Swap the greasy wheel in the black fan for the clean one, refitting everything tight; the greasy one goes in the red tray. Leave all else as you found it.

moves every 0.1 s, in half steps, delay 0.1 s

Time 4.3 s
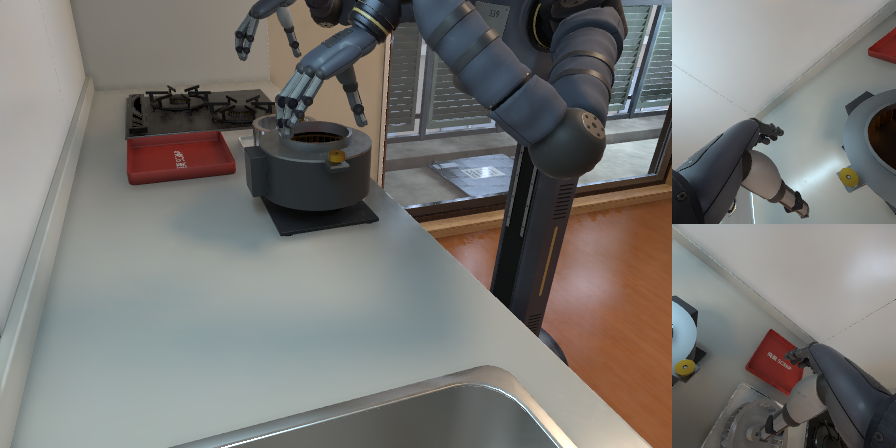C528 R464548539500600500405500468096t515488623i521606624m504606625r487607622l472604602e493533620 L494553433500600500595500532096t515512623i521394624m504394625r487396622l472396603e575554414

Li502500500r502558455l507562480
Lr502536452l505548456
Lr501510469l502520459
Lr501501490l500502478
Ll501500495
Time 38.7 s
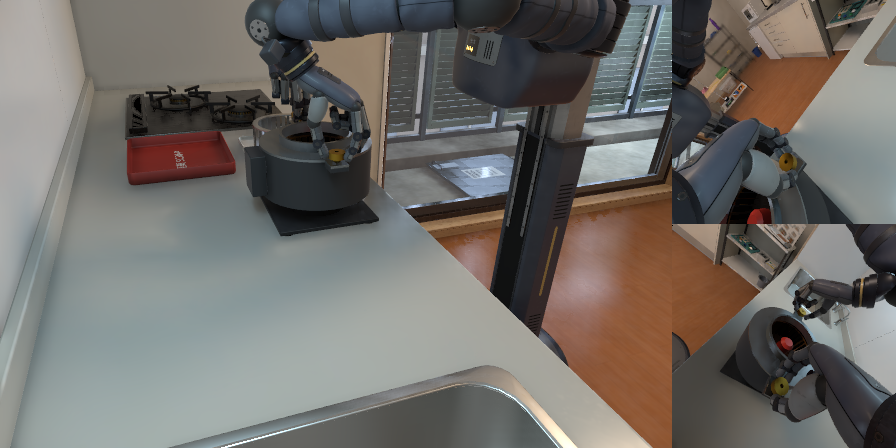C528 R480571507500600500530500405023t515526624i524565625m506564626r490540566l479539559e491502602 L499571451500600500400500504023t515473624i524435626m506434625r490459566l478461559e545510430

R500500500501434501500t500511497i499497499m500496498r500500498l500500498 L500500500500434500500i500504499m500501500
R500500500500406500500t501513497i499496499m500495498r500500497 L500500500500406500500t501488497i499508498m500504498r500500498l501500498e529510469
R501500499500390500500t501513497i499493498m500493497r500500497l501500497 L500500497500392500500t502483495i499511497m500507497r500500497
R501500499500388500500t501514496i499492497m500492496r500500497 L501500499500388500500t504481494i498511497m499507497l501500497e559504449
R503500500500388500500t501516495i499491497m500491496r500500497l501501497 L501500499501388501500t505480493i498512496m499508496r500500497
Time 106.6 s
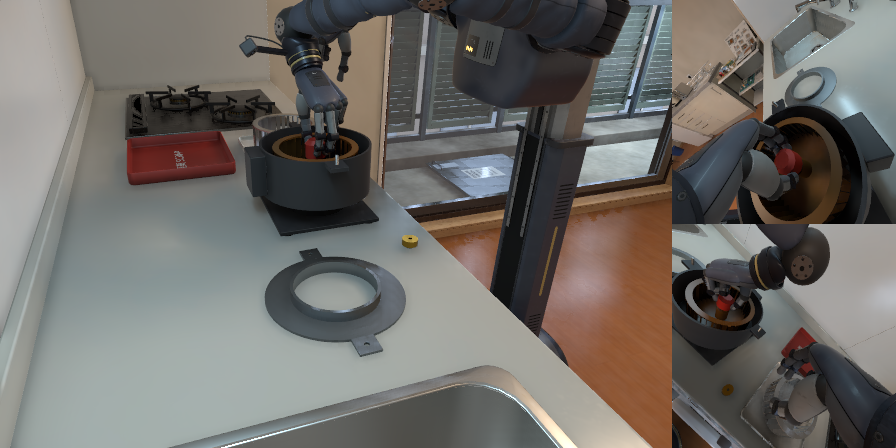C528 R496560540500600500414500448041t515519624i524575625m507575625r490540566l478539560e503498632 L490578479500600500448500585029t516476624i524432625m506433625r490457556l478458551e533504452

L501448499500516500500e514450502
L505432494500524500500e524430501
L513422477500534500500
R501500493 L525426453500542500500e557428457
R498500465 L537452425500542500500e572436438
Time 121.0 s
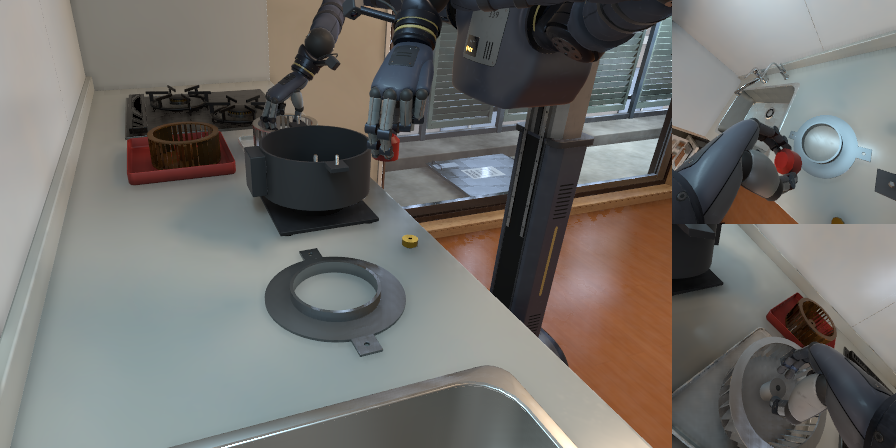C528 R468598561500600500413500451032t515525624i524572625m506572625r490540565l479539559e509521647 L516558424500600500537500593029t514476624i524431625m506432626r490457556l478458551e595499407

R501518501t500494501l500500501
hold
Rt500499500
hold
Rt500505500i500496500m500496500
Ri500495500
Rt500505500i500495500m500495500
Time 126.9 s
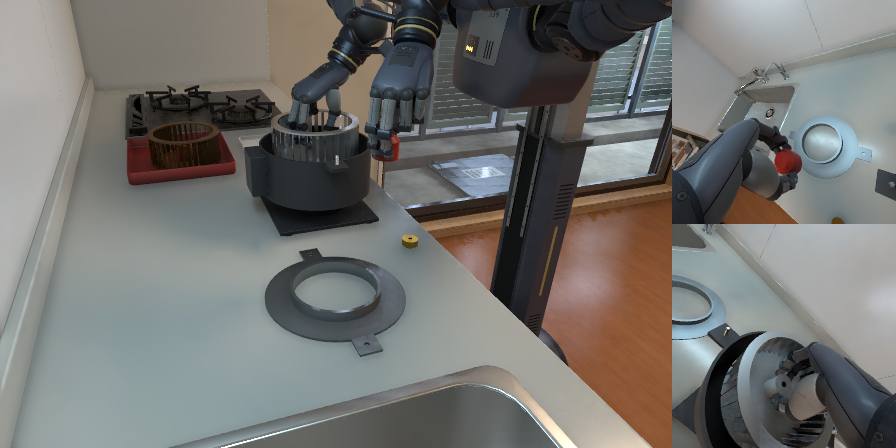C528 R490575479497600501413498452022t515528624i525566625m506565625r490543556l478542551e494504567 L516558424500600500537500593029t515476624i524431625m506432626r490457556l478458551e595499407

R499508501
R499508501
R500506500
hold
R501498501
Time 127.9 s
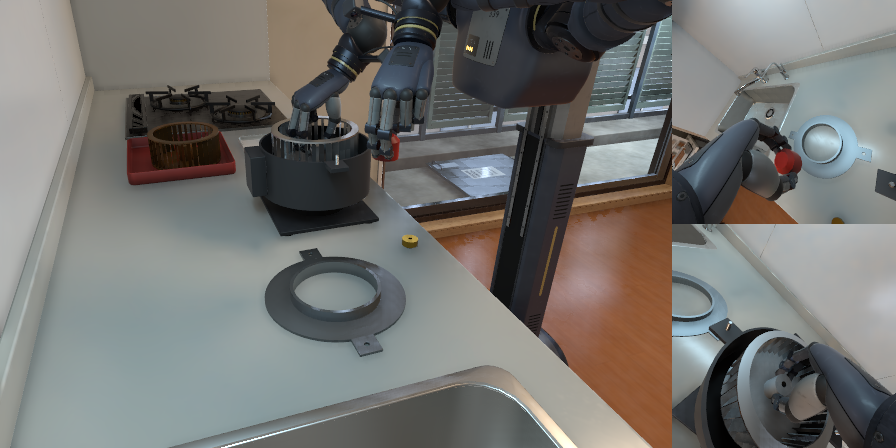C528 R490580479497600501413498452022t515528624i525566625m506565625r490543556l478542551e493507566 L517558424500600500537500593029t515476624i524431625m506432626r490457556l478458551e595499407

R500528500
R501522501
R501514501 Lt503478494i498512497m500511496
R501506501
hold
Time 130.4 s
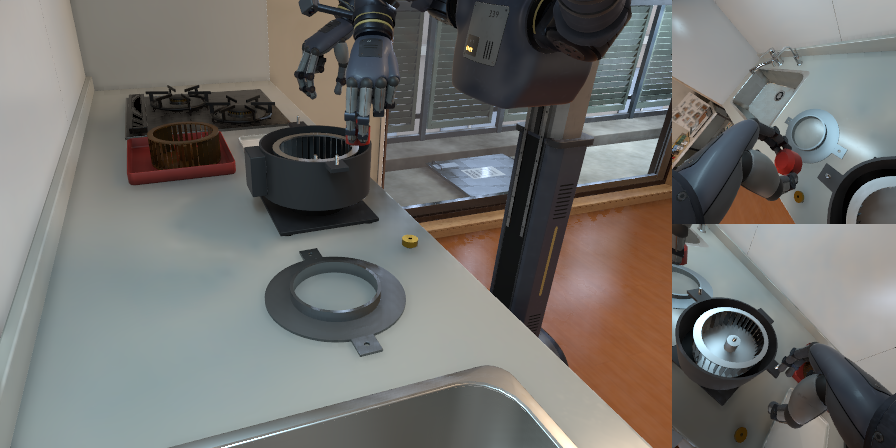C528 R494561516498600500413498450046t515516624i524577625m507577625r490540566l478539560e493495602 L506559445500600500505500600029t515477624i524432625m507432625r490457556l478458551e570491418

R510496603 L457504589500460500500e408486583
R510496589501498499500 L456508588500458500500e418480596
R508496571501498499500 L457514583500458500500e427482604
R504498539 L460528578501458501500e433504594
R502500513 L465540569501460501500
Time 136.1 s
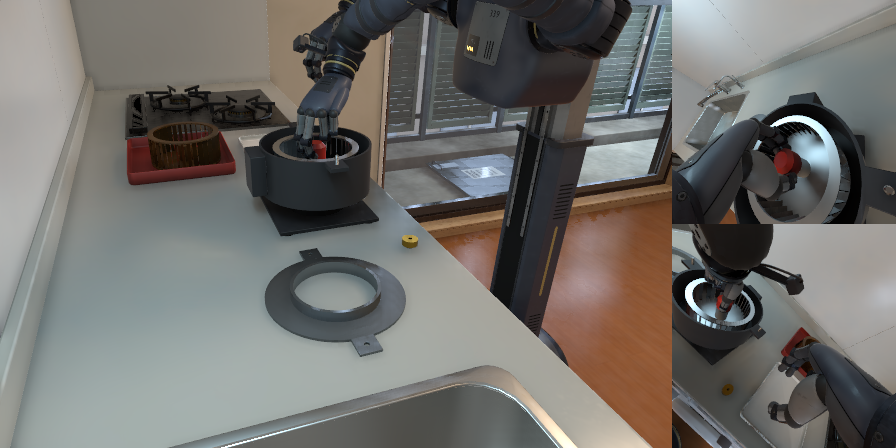C528 R496560540500600500414500448046t515516624i524577625m507577625r490540566l478539560e503499632 L490580479500600500559500581029t514476624i523431625m506432625r490457556l478458551e542497440

L497500500500612500500
L497500500501612501500e573502431
L499500501501610501500
L499500501500590500500
L499500501500568500500e525488488
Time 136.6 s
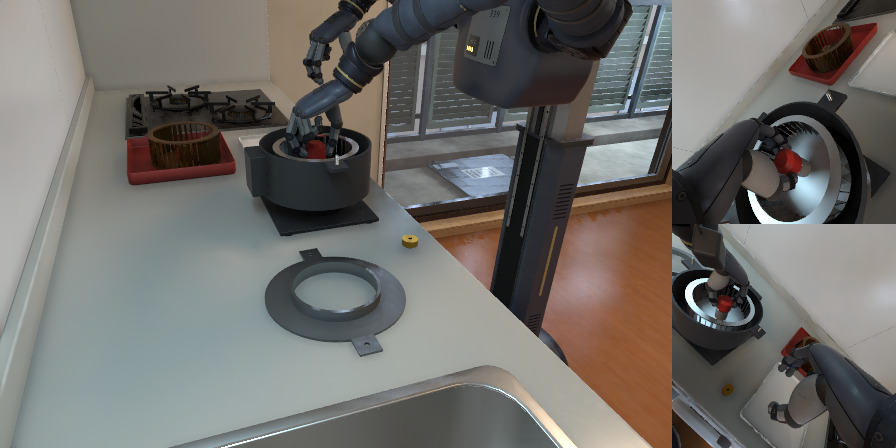C528 R496560540500600500414500448046t515516624i524577625m507577625r490540566l478539560e503499632 L490580478501600500600499494029t515476624i523431625m506432625r490457556l478458551e560497422

L500500503501558501500
L500500503501556501500
L499500501501554501500e507518487
L499500501499552501500e509554473
L499500501499552501500e509578467
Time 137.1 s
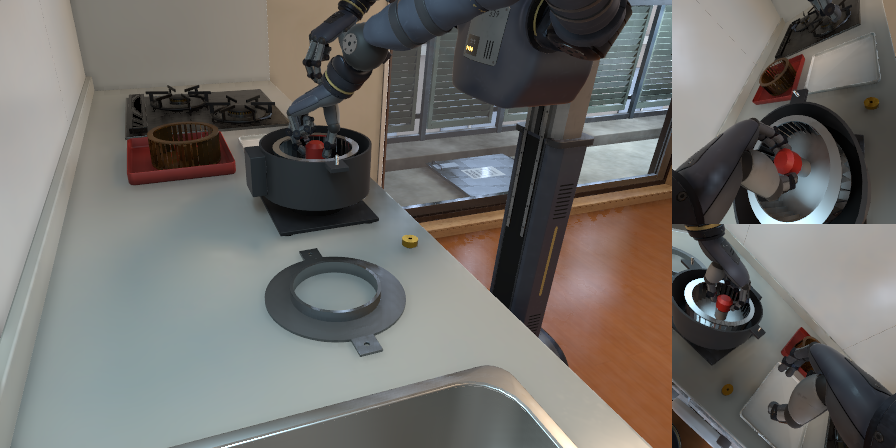C528 R496560540500600500414500448046t515516624i524577625m507577625r490540566l478539560e503499632 L489580478500600500581500441029t515476624i523432625m506433625r490457556l478458551e564499418

L499500501500552500500e506582473
L499500501500560500500e495582485
L501498501500576500500
L501498501500588500500
L501498501500600500500
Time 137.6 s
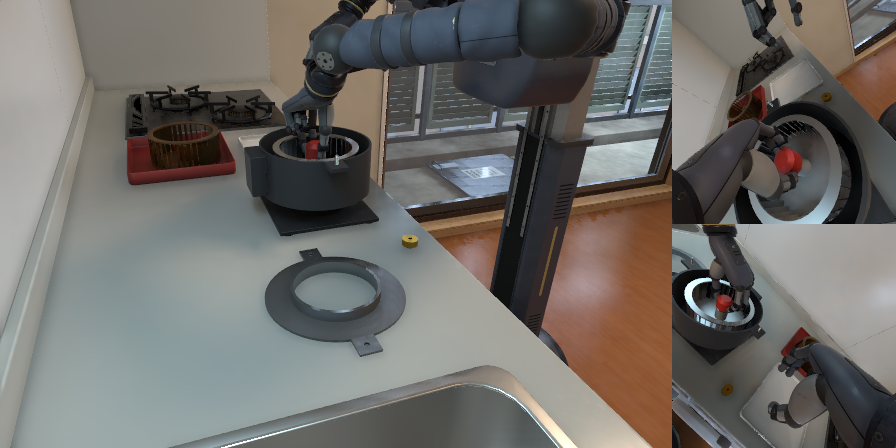C528 R496560540500600500414500449046t515516624i524577625m507577625r490540566l478539560e503499632 L489580478500600499540499408029t516476624i523431625m506433625r490457556l478458551e563516414

L501498501500610500500e431532550
L501498501500614500500
L501496501500614500500e420508576
L501496501500614500500
L503496500500614500500e433494583
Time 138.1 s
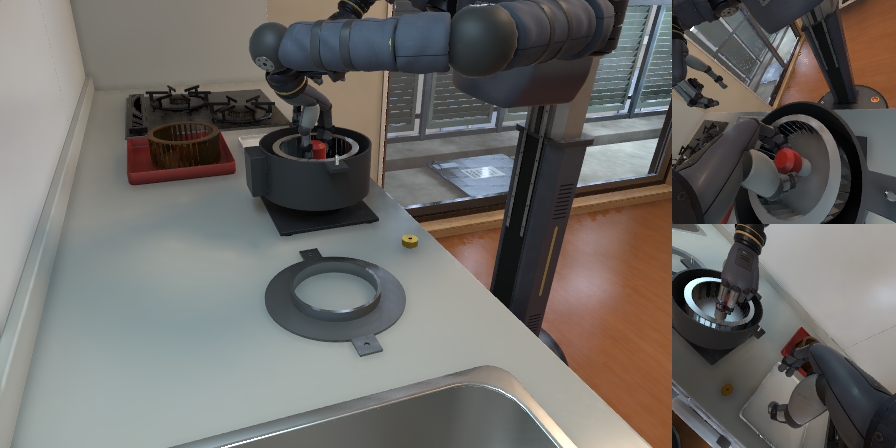C528 R496560540500600500414500449046t515516624i524577625m507577625r490540566l478539560e503498632 L489580479500600500444500417029t516476624i523431625m506432625r490457556l478458551e546524428

L503494500500614500500t501479494m500509497
L501494499497610500500e453472574
L501494499497590500500
L501492499497566500500e485474533
L501492499500536500500t500481495i499511497m501508497
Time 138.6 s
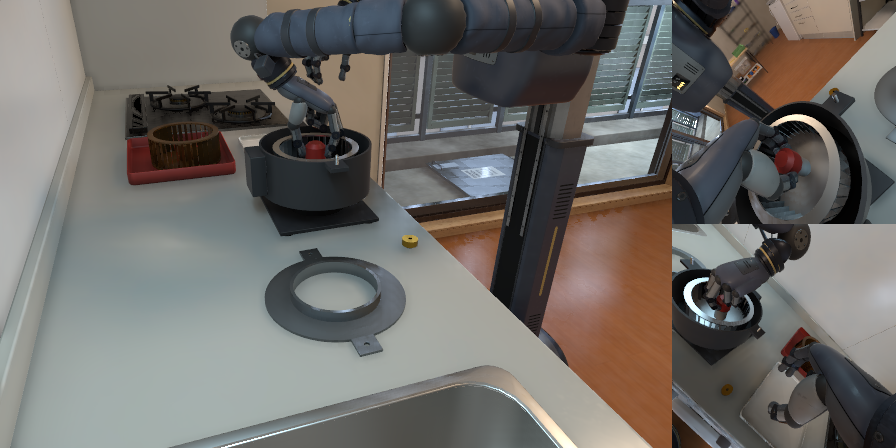C528 R496560540500600500414500449046t515516624i524577625m507577625r490540566l478539560e503498632 L489580479500600501400500494029t516476624i524431625m506432626r490457556l478458551e533520446

L501492499500514500500
Lt500482495
L501494499497500500500m500508497
Lt500487497i499508498m500506498
L501494499499496499500t500496499i500503499m500502499
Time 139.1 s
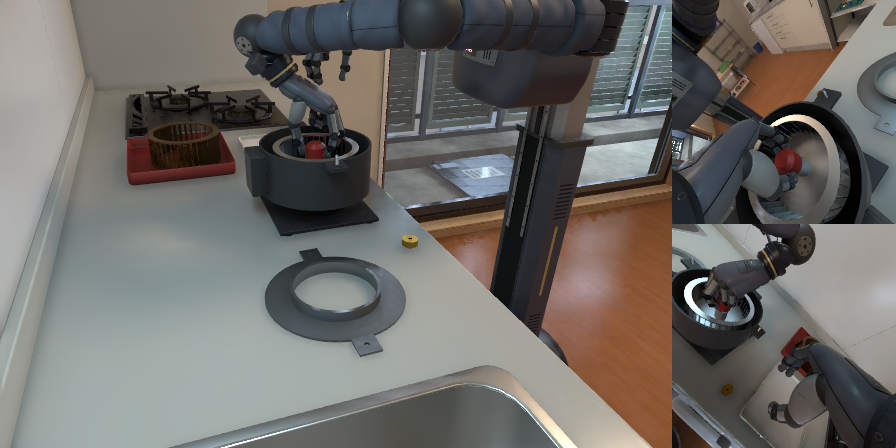C528 R496560540500600500414500448046t515516624i524577625m507577625r490540566l478539560e503499632 L489580479500600500400500505029t515476624i524431625m506432626r490457556l478458551e532519449

L501494499500490500500t500501500i500499500m500499500
L501494499500474500500t500502500i500498500m500498500
L501496499500456500500t501503500i499497500m500497500
L501500499500428500500t501503500i500496500m500497500e520506464
L500502500500404500500t501504500i500496500m500495499r500500503l500502504
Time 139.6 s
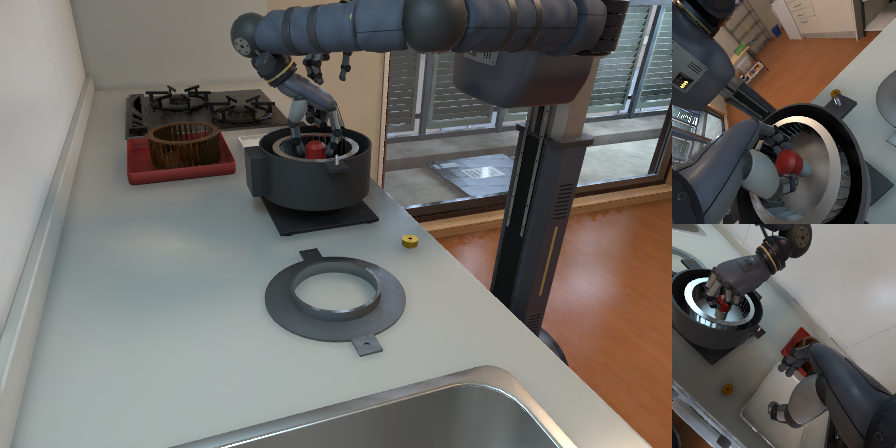C528 R496560540500600500414500448046t515516624i524577625m507577625r490540566l478539560e503499632 L490579479500600500404500472038t515480624i524427625m506427626r490457556l478458551e534520444

L500502500500392500500t500502500i500498500m500497499r500501503l500501503e547504429
L501502499501388501500t500501500r500502507l501502505
L501500499501388501500r500501504l500501503e570492417
L503500500501388501500r500500504
L501500501501388501500r500500502l500500502e577480430
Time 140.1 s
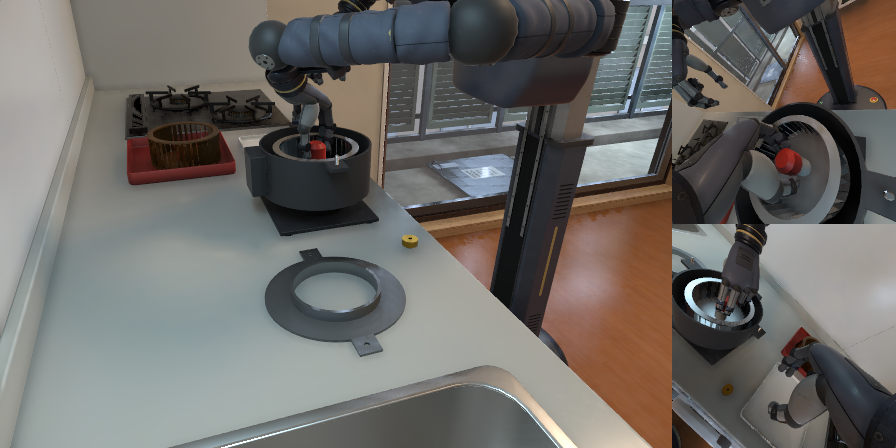C528 R496560540500600500414500448046t515516624i524577625m507577625r490540566l478539560e503499632 L489580478500600499463499407042t515482624i524425625m506424625r490459562l478461556e545520429

L501500501501390501500r500500502
L501498501501398501500r500500502l501500502e565462457
L501500501501408501500
L501500501501420501500r500501501l500500502e535440489
L500500503501436501500r500501501l500500501e516430507
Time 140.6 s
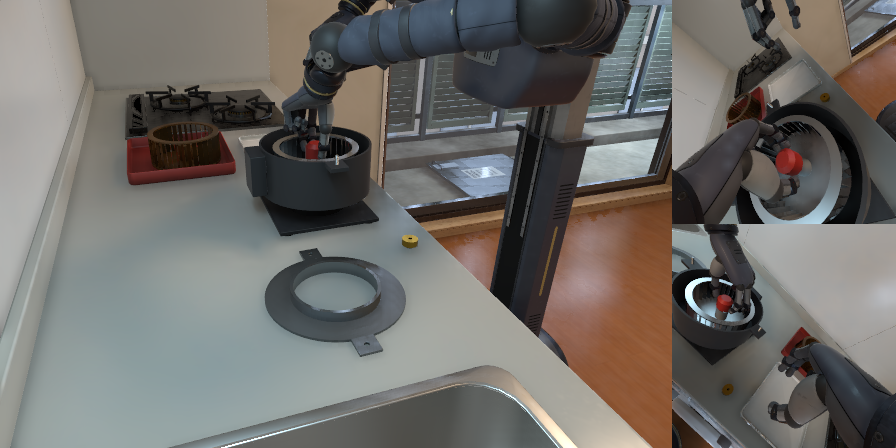C528 R496560540500600500414500448046t515516624i524577625m507577625r490540566l478539560e503499632 L489580478500600499552499414042t515482624i524425625m506424625r490459565l479461559e562512416

L500500503500448500500
L501500501500452500500
L500500500500452500500
L501500501501452499500e494454524
L501500501501450499500e497496503
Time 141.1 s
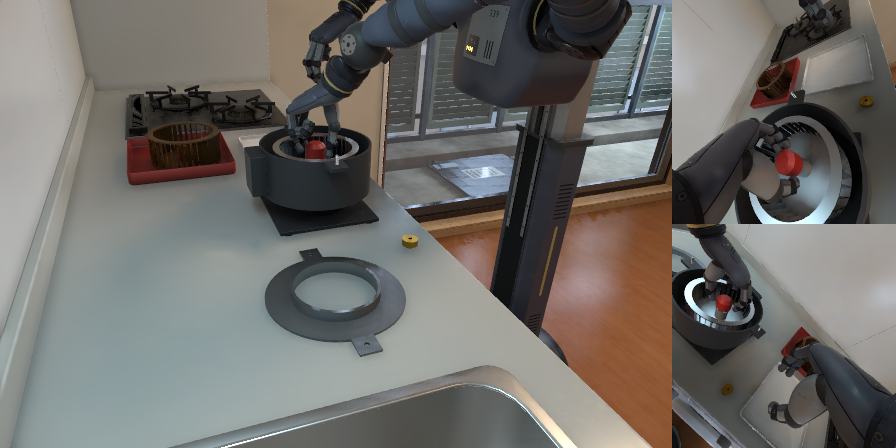C528 R496560540500600500414500448046t515516624i524577625m507577625r490540566l478539560e503499632 L489580479500600499585500447042t515482624i524425625m506424625r490460566l479461559e564494420

L500500500500448500500e500528486
L497498497499448501500e497544483
L499500499500440500500e487554488
L500500500500418500500e466546507
L499500501500396500500
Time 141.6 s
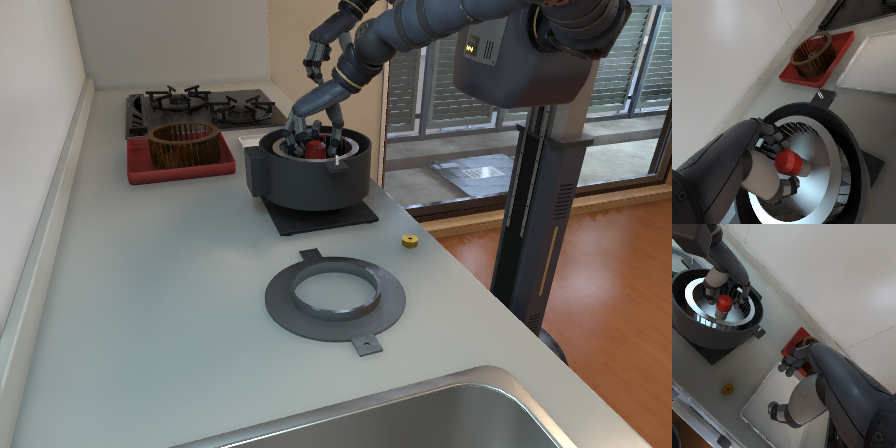C528 R496560540500600500414500448046t515516624i524577625m507577625r490540566l478539560e503499632 L490580479501600500600499496042t515482624i524425625m506424625r490460566l479461559e562500419

L499498501499388501500
L499498501499388501500e423496573
L499502501499388499500
L500502500499388499500e433498580
L501502501499388499500
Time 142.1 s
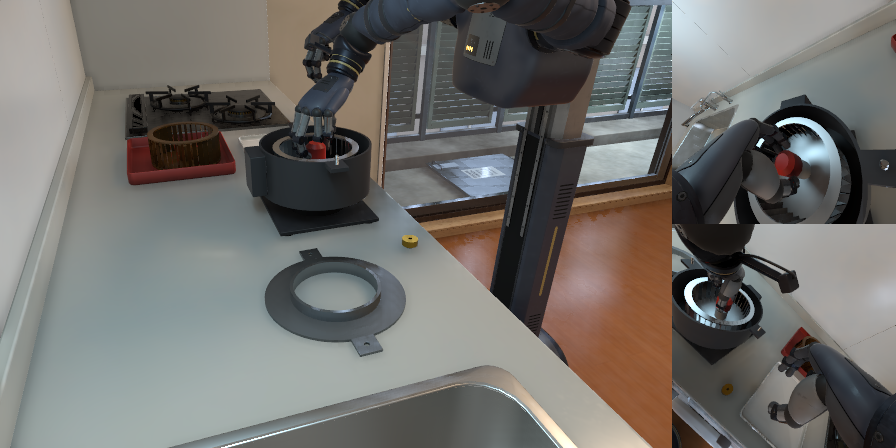C528 R496560540500600500414500449046t515516624i524577625m507577625r490540566l478539560e503499632 L489580479500600500556500583042t515482624i524425625m506424625r490460566l479461559e545504433

L501500501499388499500e452516565
L501500501501388499500
L500500500500398500500e472512548
L501502499499418499500e481496540
L500498500500444500500e488488530
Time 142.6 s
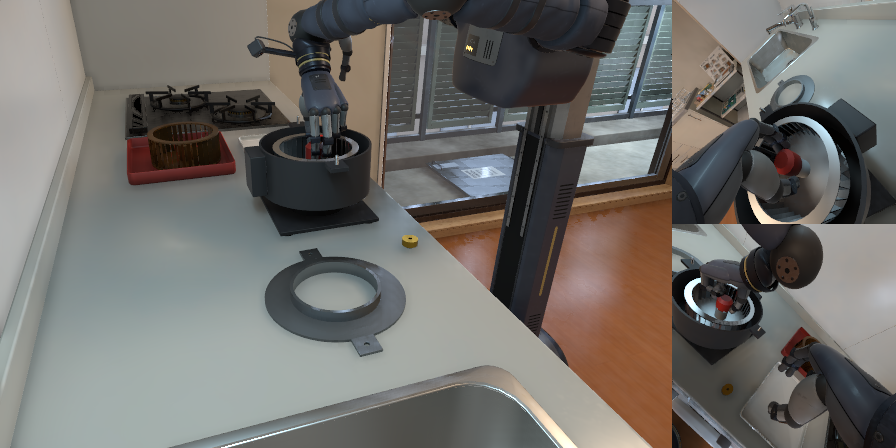C528 R496560540500600500414500448046t515516624i524577625m507577625r490540566l478539560e503499632 L489580479500600500463500593042t515482624i524425625m506424625r490460566l479461559e534508448

L500498500500472500500
hold
hold
hold
Lt500495500i500505500m500505500
L500500500500504500500
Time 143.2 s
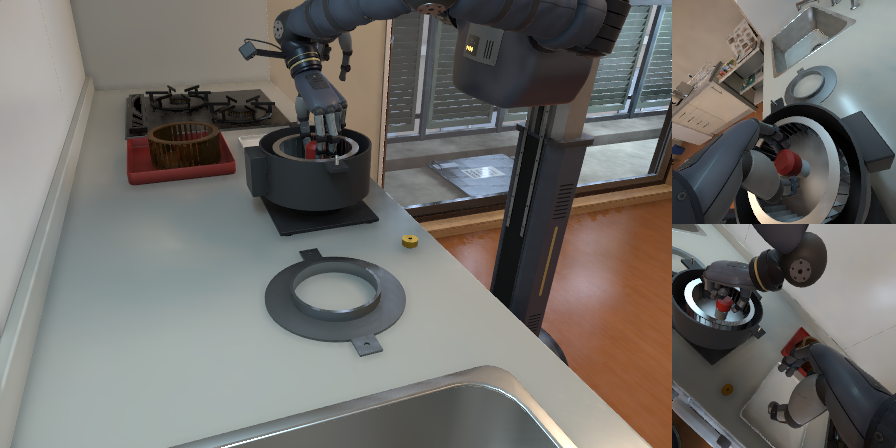C528 R496560540500600500414500448046t515516624i524577625m507577625r490540566l478539560e503499632 L489580479500600500447500585042t515482624i524425625m506425625r490460566l479461559e532506452

L500500500500506500500i500505500m500505500
L500500500500508500500t500501500i500502500m500502500
L500500500500518500500t501492499i499504499m500504499r500500499l500500499
L500500500501536501500t501482496i499508498m500508497r500500497l500500497
L500500500501568501500t502476494i498511497m500511496l501500497
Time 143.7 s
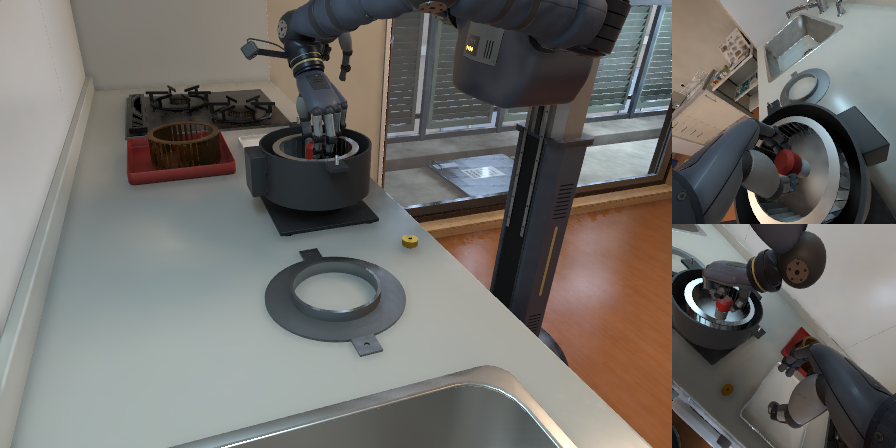C528 R496560540500600500414500448046t515516624i524577625m507577625r490540566l478539560e503499632 L489580479500600500456500590032t515477624i524430625m506430625r490460565l478461559e532506452

L500500500500596500500r500500497e525470468
L501498499500608500500t502477493i498513497m499512496r500500497l501499498
L501498499500612500500l501499498e544468445
L499498499500612500500r500500497l500500498
L500498500500612500500i499512497r500500497l500500498e559482432
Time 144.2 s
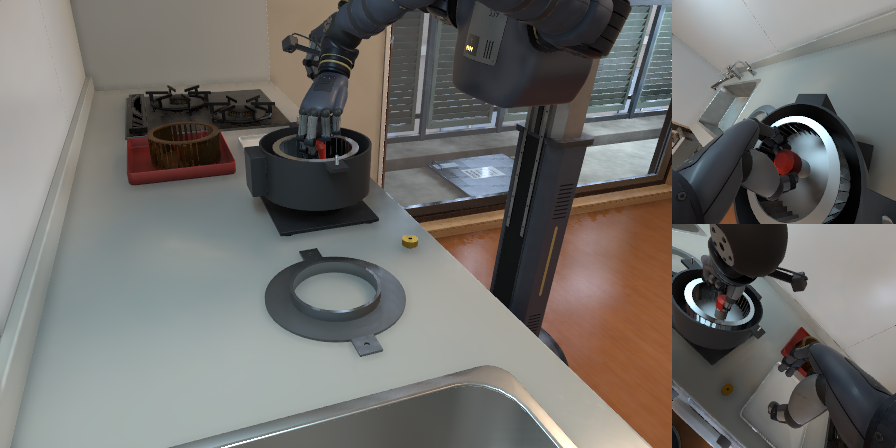C528 R496560540500600500414500448046t515516624i524577625m507577625r490540566l478539560e503499632 L489580479500600500544500590030t516476624i523431625m505431625r491460561l479460555e540499442

L500498500500612500500
L500500500500610500500t501476493r499499498l500499498e571498427
L500500500500608500500
L501498499501606501500e566502447
L500500500501588501500t500477493r500499499l500499499e547488470
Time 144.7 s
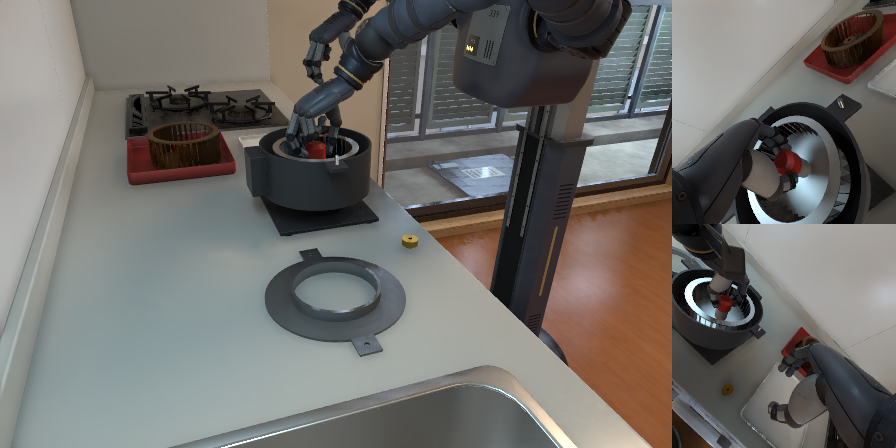C528 R496560540500600500414500448046t515516624i524577625m507577625r490540566l478539560e503499632 L490580479501600500600499501030t515476624i524431625m505431625r490459558l479459552e560497421

L500500500500566500500
L500500500501554499500e513478501
L499500499501552499500r500499499
L499498499500552500500e507510490
L499498499499552501500e508548474
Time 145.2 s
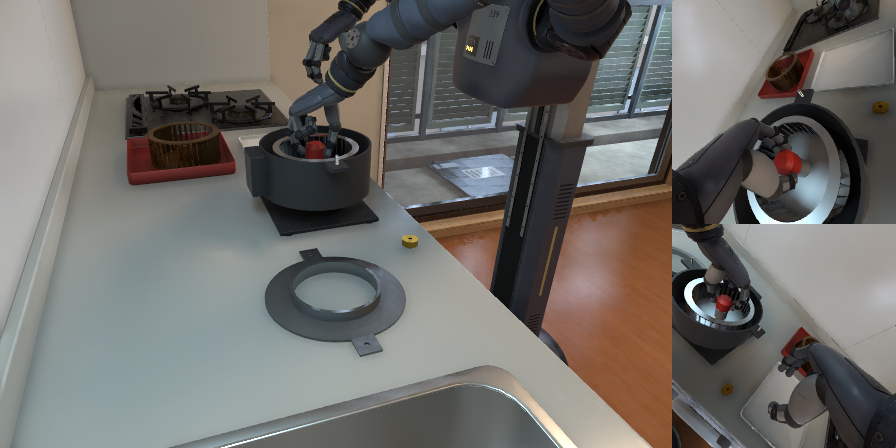C528 R496560540500600500414500449046t515516624i524577625m507577625r490540566l478539560e503499632 L490580479501600500586499449030t514476624i524431625m505431625r490458556l478458551e564495420

L499500499500550500500
L499498499500550500500
L499498499500556500500
L499500499500570500500
L499498499501582501500e469556509
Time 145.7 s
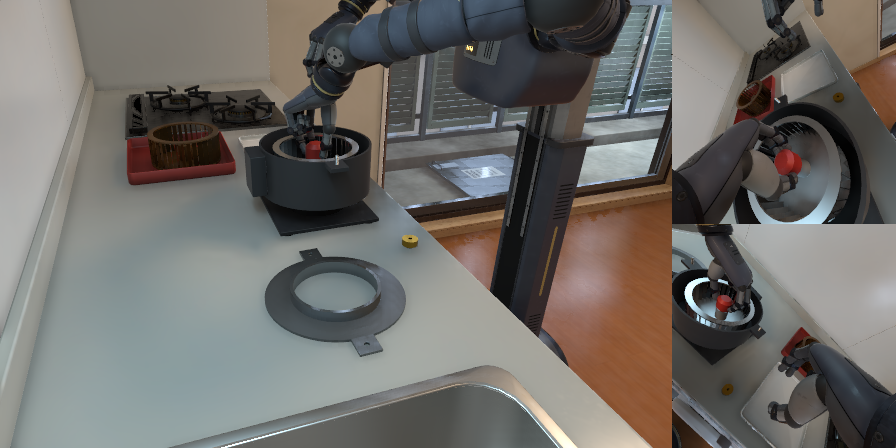C528 R496560540500600500414500448046t515516624i524577625m507577625r490540566l478539560e503499632 L490580479501600500556499417030t515476624i524431625m505431625r490458556l478458551e564508415

L499498499501592501500
L497500500500604500500
L499498501500612500500e425526559
L499498501500614500500
L499498501497614500500e420508582
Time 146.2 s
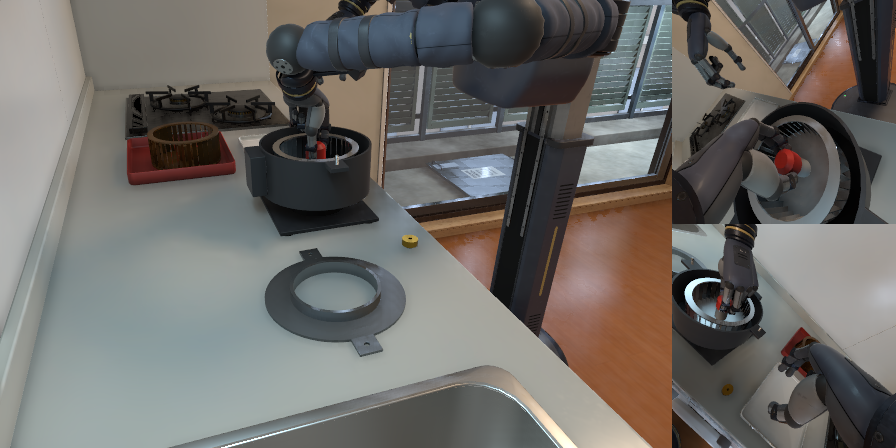C528 R496560540500600500414500449046t515516624i524577625m507577625r490540566l478539560e503499632 L490580479499600501470501405030t515476624i524431625m505431625r490458556l478458551e551520423

L499498501497614500500
L500498500497614500500e439496582
L500498500499614499500
L499498501497600497500e464488565
L500498503496578499500
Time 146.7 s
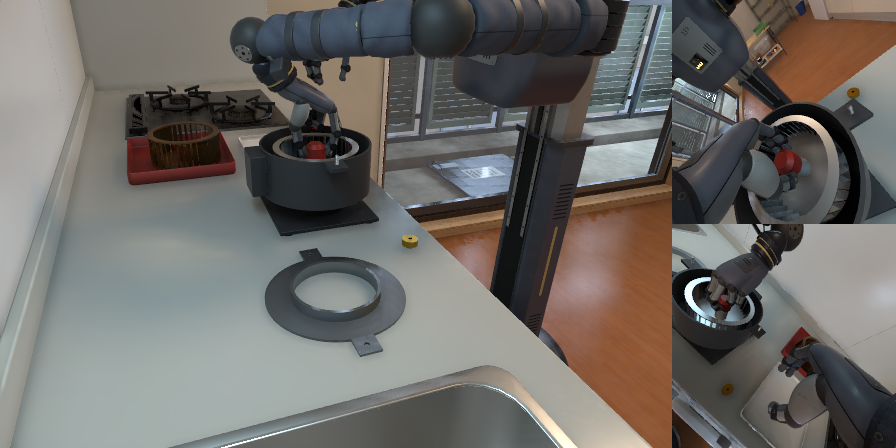C528 R496560540500600500414500448046t515516624i524577625m507577625r490540566l478539560e503499632 L490580479500600502403500475030t515476624i524431625m505431625r490458556l478458551e535521443

L501498501497550500500
hold
L500498500497506500500
hold
hold
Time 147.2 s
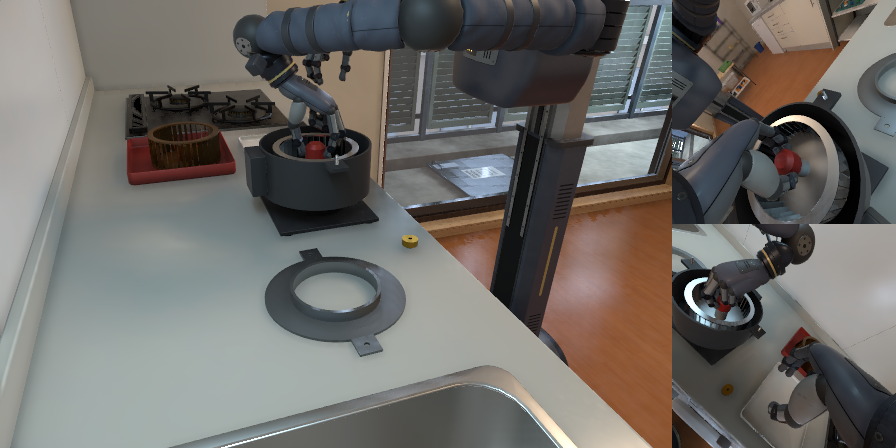C528 R496560540500600500414500448046t515516624i524577625m507577625r490540566l478539560e503498632 L489580479500600500400500505030t515476624i524431625m505431625r490458556l478458551e532519449

hold
L501498501500496500500t499484496i499509498m501508498r500499500
L501498501500490500500t500495499i500503499m500502499r500499500
L500498500500476500500t500501500i500499500m500499500r500501500
L500498500500458500500t501502500i500497500m499498500r500501500
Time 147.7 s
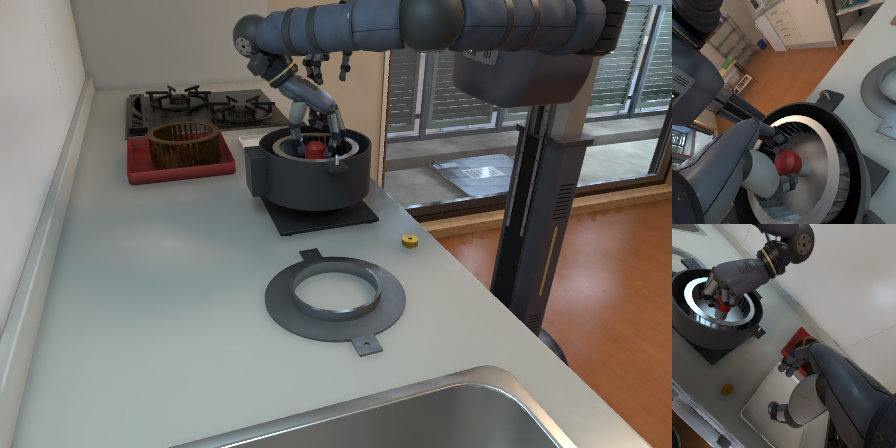C528 R496560540500600500414500448046t515516624i524577625m507577625r490540566l478539560e503498632 L490580479500600500400500499032t514477624i524431625m506430625r490457556l478458551e532520448

L500498500500428500500t501503500i499497500m500497500e519506465
L500500500500402500500t501504500i499496500m500496500
L501500499500390500500r500502503l500500503e545504429
L503500497500388500500t500502500r500501506l500501504
L501500499501388501500m501499500l501503504e570492417
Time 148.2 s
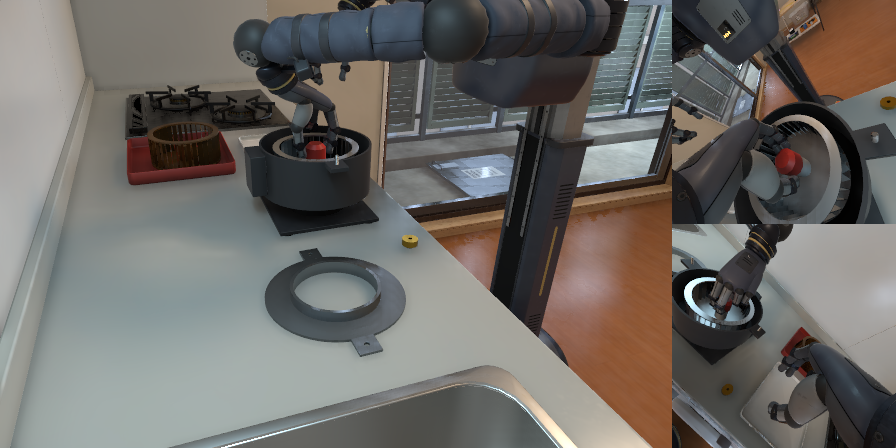C528 R496560540500600500414500448046t515516624i524577625m507577625r490540566l478539560e503499632 L489580479500600499429500429041t515482624i523425625m506425625r490460558l478458553e538521437

L500500500501388501500r500500503l501502504
L500498500501388501500r500500502l500500503e577480430
L503498500501390501500r500500502l500500503
L503500500501400501500r500500502e567462456
L503500500501412501500r500500502
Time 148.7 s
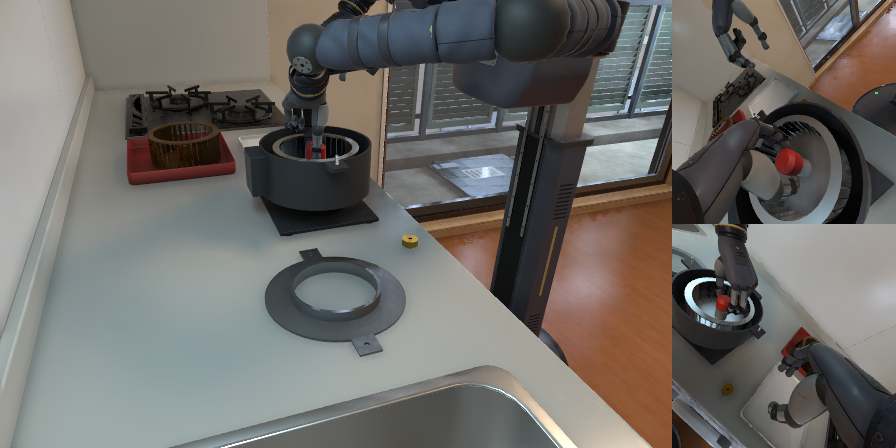C528 R496560540500600500414500448046t515516624i524577625m507577625r490540566l478539560e503499632 L489580479500600500522500402042t515482624i523425625m506425625r490460564l479461558e557517418

L501500501500422500500r500500502
L500500503500436500500e513434507
L499498501500446500500
L500498500500450500500e495424528
L503500500500452500500e494428533
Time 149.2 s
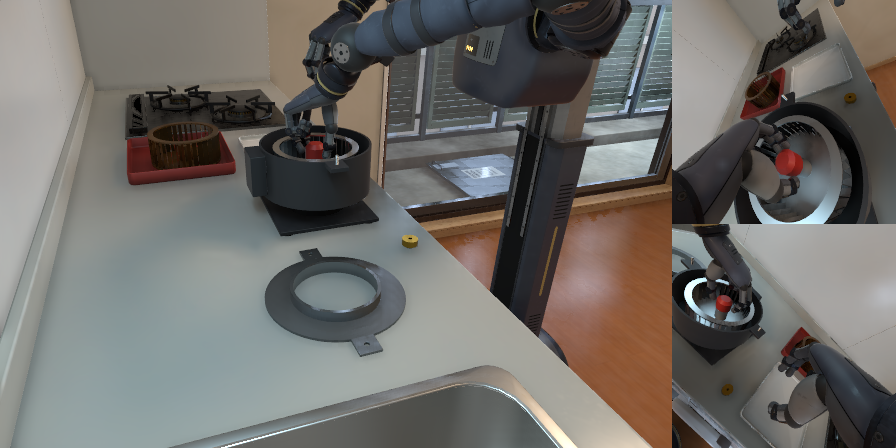C528 R496560540500600500414500449046t515516624i524577625m507577625r490540566l478539560e503498632 L489580479500600500575500433042t515482624i523425625m506425625r490460566l479461559e564502417

L503500500500452500500e494460521
L501500501500450500500e497504500
L497500500500446500500e498532487
L497500497500446500500e495546485
L499500499500436500500e486556489
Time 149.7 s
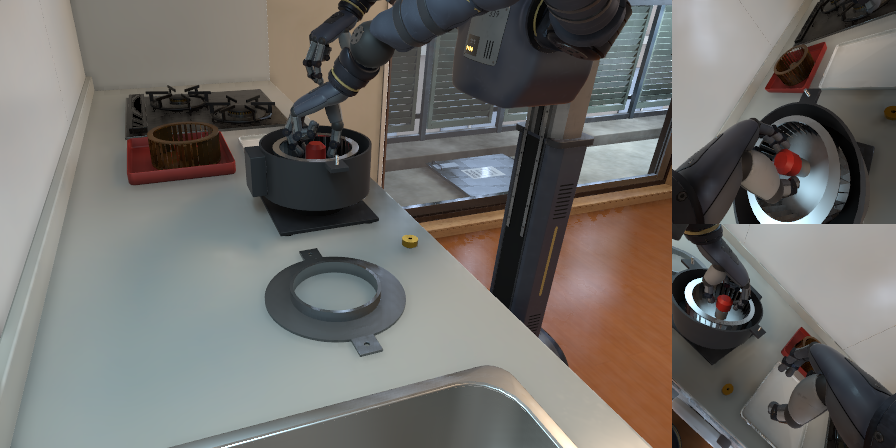C528 R496560540500600500414500448046t515516624i524577625m507577625r490540566l478539560e503499632 L490580479501600500596499473042t515482624i523425625m506425625r490460566l479461559e563496420

L500498500500414500500
L499500501500396500500
L497498503499388501500
L499500501499388501500
L501500501499388499500e426498579
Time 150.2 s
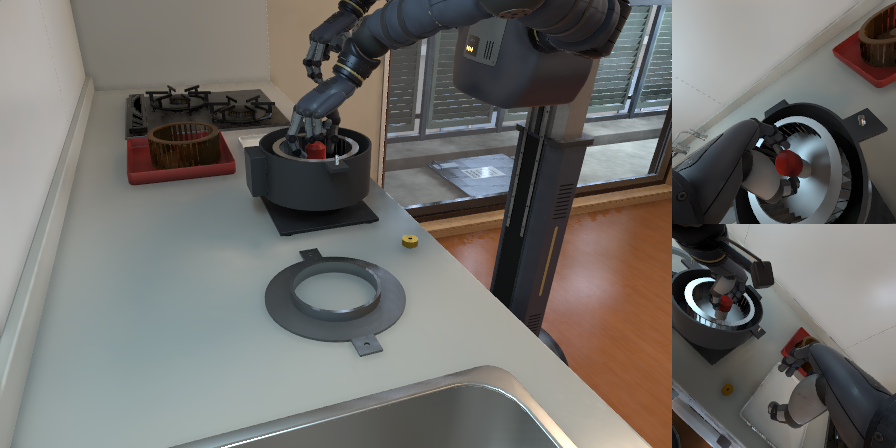C528 R496560540500600500414500449046t515516624i524577625m507577625r490540566l478539560e503499632 L489580479500600500583500555042t515482624i523425625m506425625r490460566l479461559e552504425

L501502501500388497500e433496580
L500500500499388499500
L501502501499388499500e453506571
L501502501499388499500e462504563
L500498500500398500500
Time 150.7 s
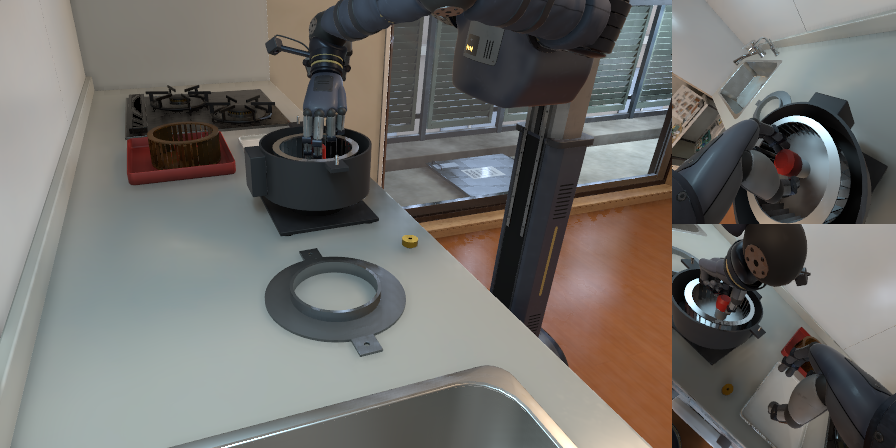C528 R496560540500600500414500448046t515516624i524577625m507577625r490540566l478539560e503498632 L490580479500600500496500600042t515482624i523425625m506425625r490460566l479461559e537506444

L500500500500420500500e483506533
L500500500500448500500e491488527
L500498500500476500500
hold
hold
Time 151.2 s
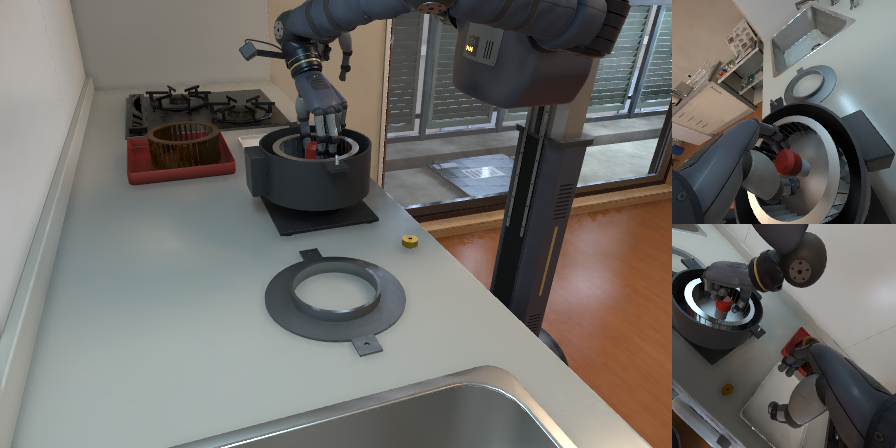C528 R496560540500600500414500448046t515516624i524577625m507577625r490540566l478539560e503499632 L490580479500600500446500584042t515482624i523425625m506425625r490460566l479461559e532506452

hold
Lt500495500i500505500m500505500
L500500500500502500500
L500500500500504500500i500505500m500505500
L500500500500508500500t500496500i500501500m500504500
L500498500500520500500t500496499i500503499m500502499
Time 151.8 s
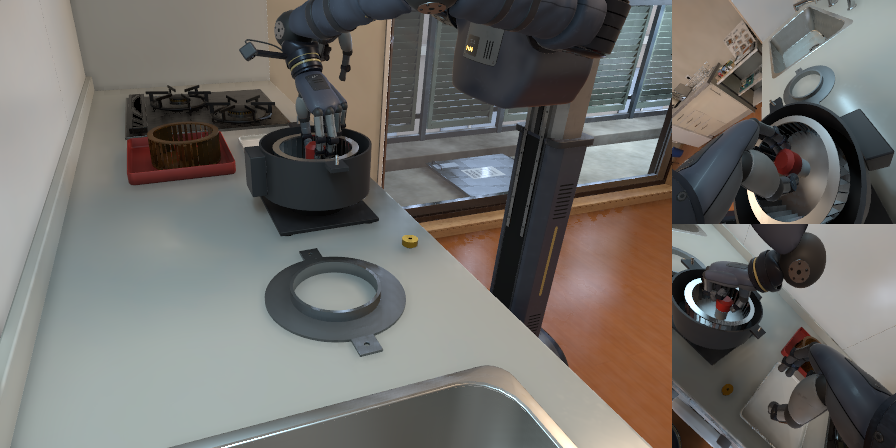C528 R496560540500600500414500448046t515516624i524577625m507577625r490540566l478539560e503499632 L490580479500600500449500586034t515478624i524429626m506429626r490460566l479461559e532506452

L500500500500536500500t501487497i499507498m500506497r500500497l500500498
L500500500500568500500t501480495i499511497m499509496
L500498500500596500500t501485497i499508499m500507498r500500497l501500497e525468468
L501498499500610500500t501485496i499509498m500508498r500500497
L501498499500612500500t501483496i499510498m500509498l501499498e542468446
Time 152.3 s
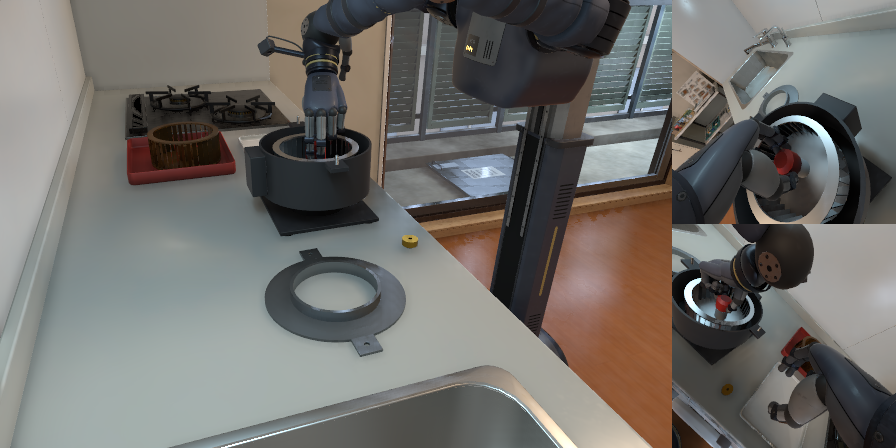C528 R496560540500600500414500448046t515516624i524577625m507577625r490540566l478539560e503499632 L489580479500600500504500600031t516476624i524430625m506430625r490460563l479461556e535502448

L499498499500610500500t501480495m500510497r500500497l500500498
L499498499500610500500t500477493i499511497m500510496r500500497l500500498e559482432
L500498500501612501500l500500498
L500498500501612501500r499499497l500499498e573498426
L500498500501610501500l500499498
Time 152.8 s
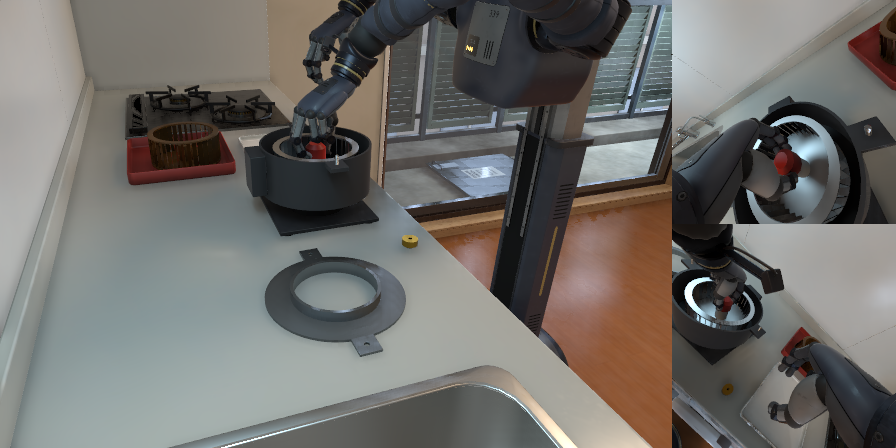C528 R496560540500600500414500448046t515516624i524577625m507577625r490540566l478539560e503499632 L490581479501600500588499548030t515476624i524432625m506431625r491460559l479460553e549497431

L499498499500606500500e564502447
L499498499500586500500e546494469
L499498499501566501500t501478494i498511497r500498499l500499499e527478492
L499498499501556501500
L499498499500552500500
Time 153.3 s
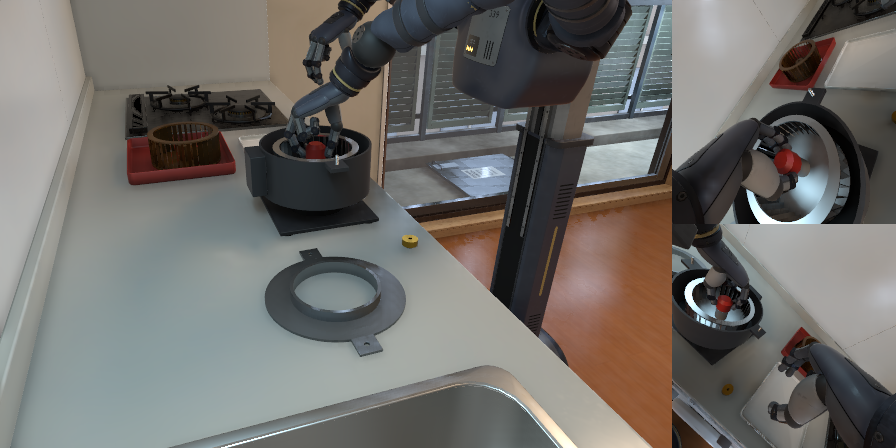C528 R496560540500600500414500448046t515516624i524577625m507577625r490540566l478539560e503499632 L490581479501600500596499471030t515476624i524431625m506431625r490458556l478459551e562495421

L499498499500550500500
L499498499501550501500e508542477
L499498499501550501500
L499498499500552500500
L497498500500556500500
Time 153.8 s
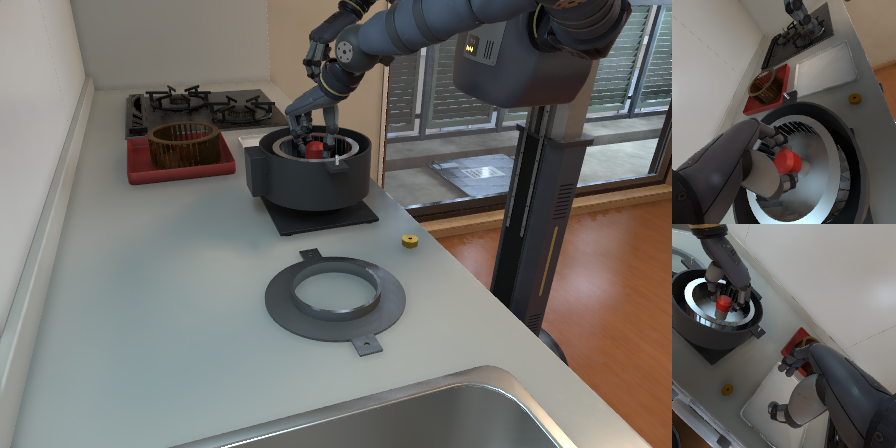C528 R496560540500600500414500448046t515516624i524577625m507577625r490540566l478539560e503499632 L490581479500600500573500431030t516476624i524431625m506431625r490457556l478458551e564501417

L499498501500568500500
L500498500501580501500e472558506
L499498499501594501500
L499498501500606500500
L499498501500612500500e425528559
